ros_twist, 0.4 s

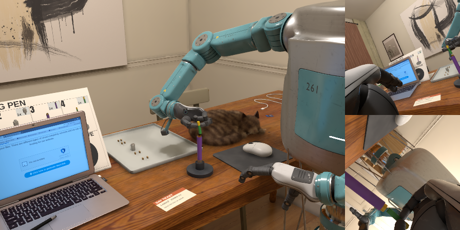R 326 -307 169, 31 95 -4, -95 31 7, 0, tips 19 37 105, 19 54 108, 7 45 63. L 342 27 113, 12 -66 -74, -61 54 -58, 96, tips 15 12 123, 21 -106 124, 4 -106 125. Base. Camera 823 566 535, -40 -86 -31, -90 43 -4

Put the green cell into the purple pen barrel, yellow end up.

right_twist: {linear: {x: 0.000, y: 0.000, z: -0.014}, angular: {x: 0.01, y: 0.00, z: 0.00}}
right_gripper: {position: 0.000}
right_thumb: {thumb_x: 0.000, thumb_y: 0.000, thumb_z: 0.000}
right_index: {index_x: 0.000, index_y: 0.000, index_z: 0.000}
right_middle: {middle_x: 0.000, middle_y: 0.000, middle_z: 0.000}
left_twist: {linear: {x: 0.000, y: 0.000, z: 0.000}, angular: {x: 0.00, y: 0.00, z: 0.00}}
left_gripper: {position: 0.096}
left_thumb: {thumb_x: 0.000, thumb_y: 0.000, thumb_z: 0.000}
left_index: {index_x: 0.000, index_y: 0.000, index_z: 0.000}
left_middle: {middle_x: 0.000, middle_y: 0.000, middle_z: 0.000}
cmd_vel: {linear: {x: 0.000, y: 0.000}, angular: {z: 0.000}}
